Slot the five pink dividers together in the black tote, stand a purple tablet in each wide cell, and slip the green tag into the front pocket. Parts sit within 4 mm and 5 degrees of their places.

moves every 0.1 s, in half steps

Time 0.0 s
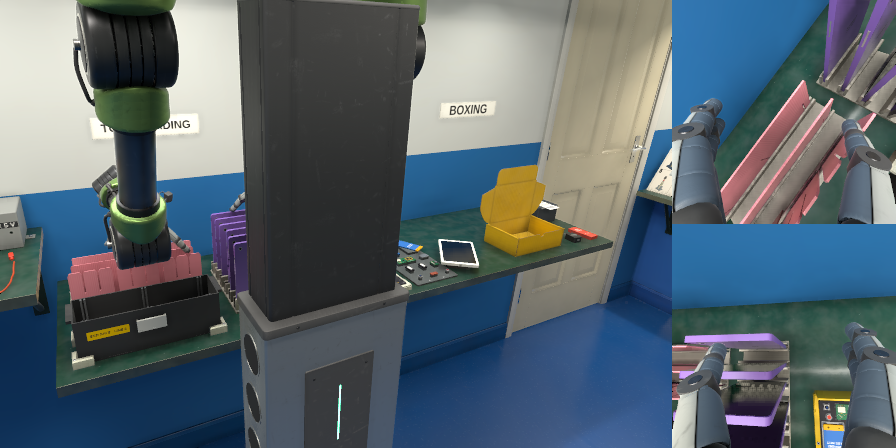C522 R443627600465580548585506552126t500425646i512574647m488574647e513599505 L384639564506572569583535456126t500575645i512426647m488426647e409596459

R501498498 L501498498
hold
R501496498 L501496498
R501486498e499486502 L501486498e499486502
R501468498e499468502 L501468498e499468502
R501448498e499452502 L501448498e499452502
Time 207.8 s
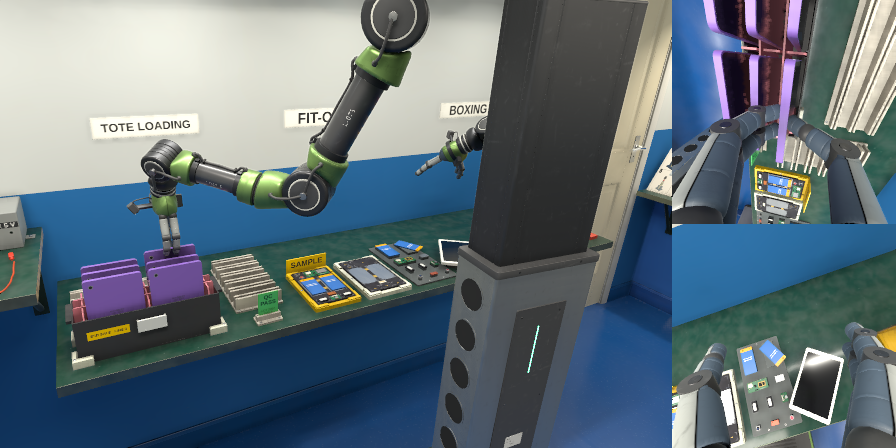C522 R592607639480576562597505525126t500425646i512574647m488574647e631587526 L401629520507599486454516587002t500510644i512491646m488491646e489579494

hold
L504502498
L504506498
L504510498
L502510497
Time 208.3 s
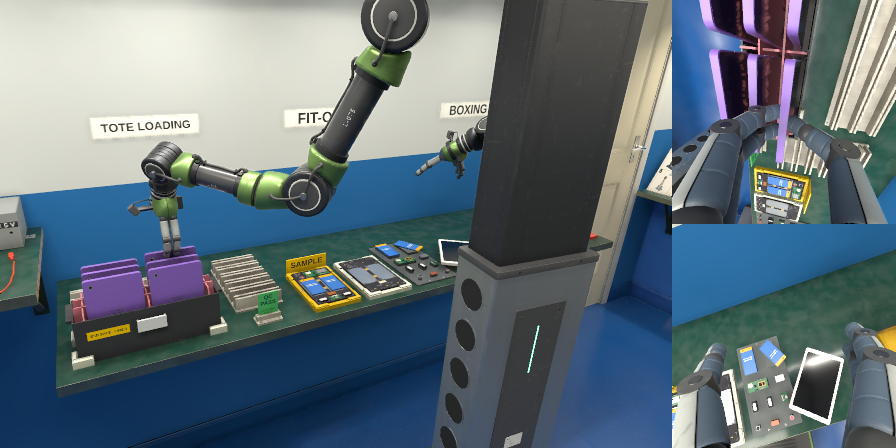C522 R592607639480576562597505525126t500425646i512574647m488574647e631587526 L401630520508599486454516587002t500510644i512491646m488491646e489579494

L501508498
L501506498
L503502500
hold
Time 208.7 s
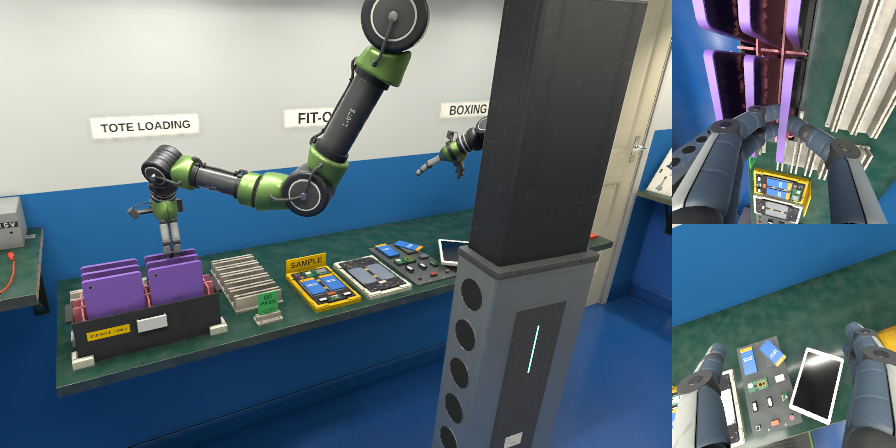C522 R592607639480576562597505525126t500425646i512574647m488574647e631587526 L401632520507599486454516587002t500510644i512491646m488491646e489579494

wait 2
L504498498t500486494i500512495m500513494
Lt500499500i500501500m500501500
Lt500501500i500499500m500499500
Lt500502500i500497500m500497500
Lt500503499i500497499m500497499
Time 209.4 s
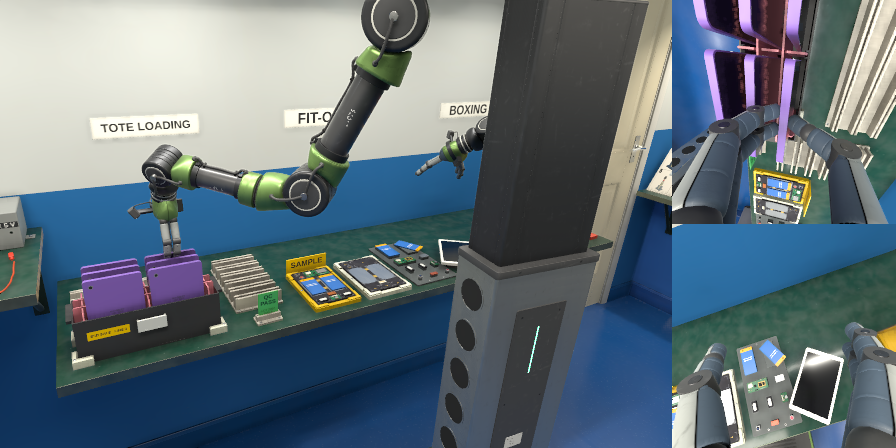C522 R592607639480576562597505525126t500425646i512574647m488574647e631587526 L401632520507599486454516587007t500513645i512489647m488489647e490579494

hold
Lm500498500
Lt500501500i500498500m500497500
Lt500501501i500498501
L503498500t500502501
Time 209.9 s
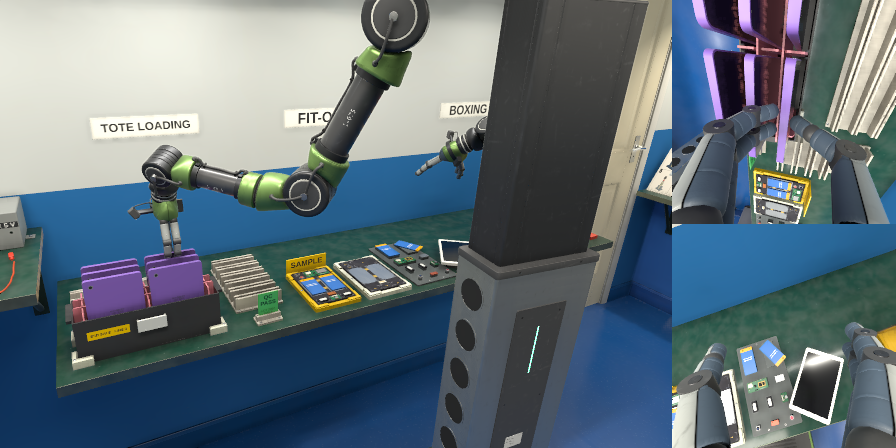C522 R592607639480576562597505525126t500425646i512574647m488574647e631587526 L401632520507599486454516587013t500515645i512485646m488485646e490579494

L502498501
Li500499500
Lm500500501
hold
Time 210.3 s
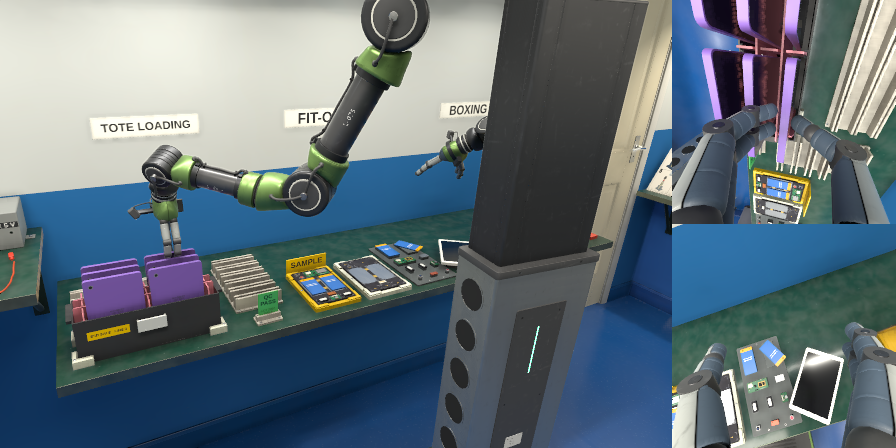C522 R592607639480576562597505525126t500425646i512574647m488574647e631587526 L401632520507599486454516587015t500517645i512484647m488484646e489579494

hold
hold
hold
hold
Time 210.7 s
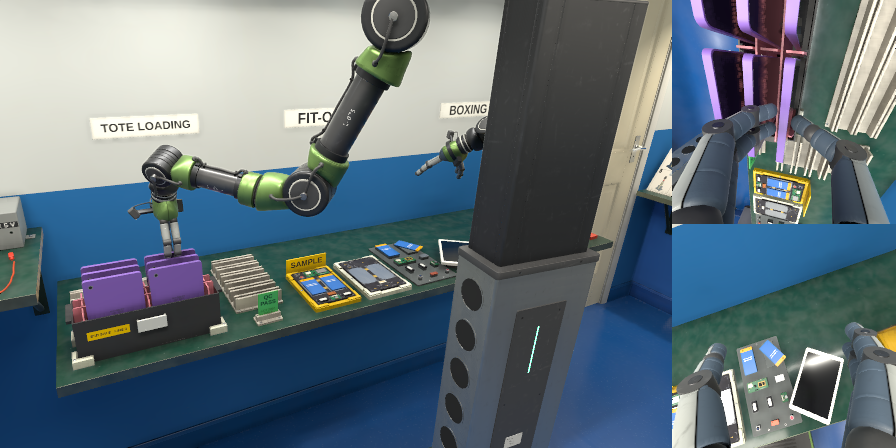C522 R592607639480576562597505525126t500425646i512574647m488574647e631587526 L401632520507599486454516587015t500517645i512484647m488484647e489579494

hold
hold
hold
L502494497t500504500i500496500m500496499
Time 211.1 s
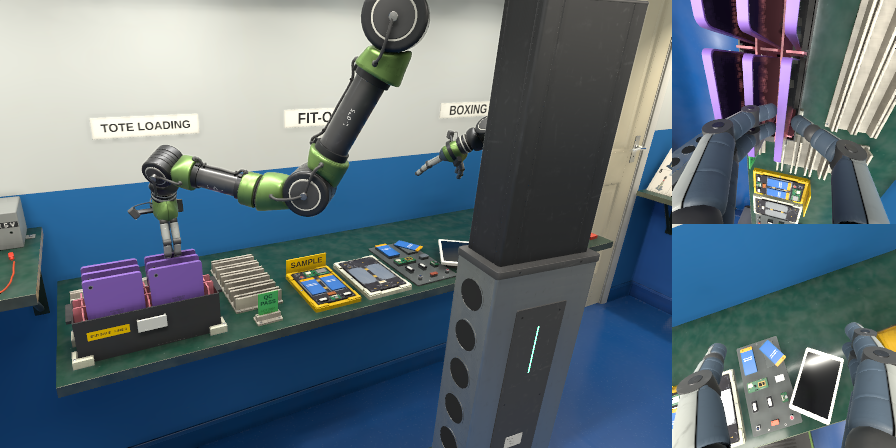C522 R592607639480576562597505525126t500425646i512574647m488574647e631587526 L401632520507599486454516587015t500517645i512484647m488484647e489579494

L502488497
L502484497i500497500m500497500
L504484498
L504482498
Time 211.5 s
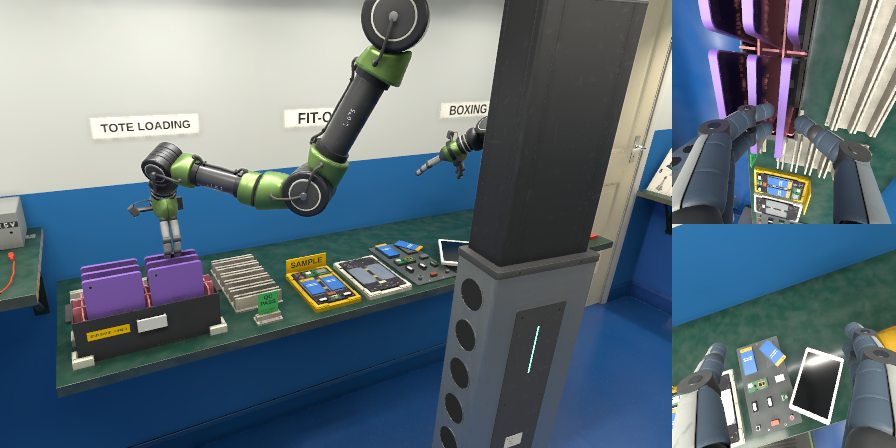C522 R592607639480576562597505525126t500425646i512574647m488574647e631587526 L401630520507599486454516587022t500520645i512481647m488481647e489579494

L503482500
L503480500
L501480498
L501476498
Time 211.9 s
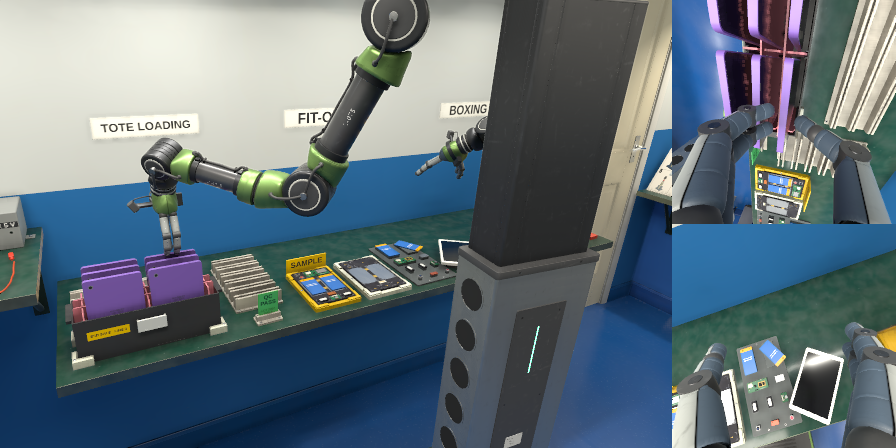C522 R592607639480576562597505525126t500425646i512574647m488574647e631587526 L401628520507599486454516587023t500521645i512481647m488481647e489579494

L501474498
L503478500
hold
L504494498
